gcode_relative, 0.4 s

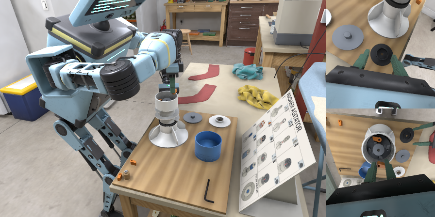R 444 -59 1020, 0 -1 -100, -30 95 -1, 24. L 371 118 825, 23 -66 -72, -95 -33 0, 62. Camera 698 -890 1443, -29 81 -51, 95 31 -5

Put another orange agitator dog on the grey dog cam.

T1 G91 G1 X-2.3 Y-5.4 Z-6.3 A-0.2 B-0.5 C1.7 S19.2
